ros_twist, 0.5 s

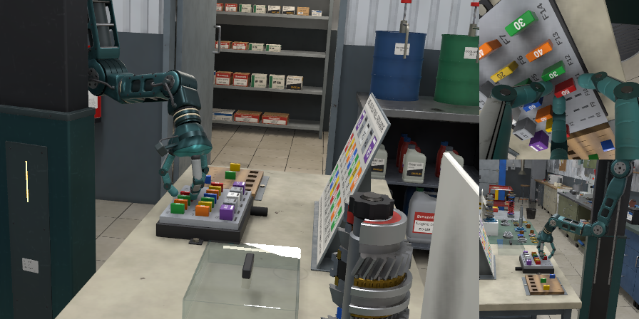R -79 -373 68, 5 -3 -100, 74 67 2, 29, tips 0 -19 151, 32 18 151, -12 7 153. Base. Camera -1278 -896 480, 92 31 -25, 33 -94 5

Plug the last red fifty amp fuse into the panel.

twist: {linear: {x: 0.000, y: 0.000, z: 0.004}, angular: {x: 0.00, y: 0.00, z: 0.00}}
gripper: {position: 0.027}
thumb: {thumb_x: 0.000, thumb_y: 0.011, thumb_z: 0.002}
index: {index_x: 0.000, index_y: 0.000, index_z: 0.000}
middle: {middle_x: -0.010, middle_y: 0.007, middle_z: -0.001}
cmd_vel: {linear: {x: 0.000, y: 0.000}, angular: {z: 0.000}}
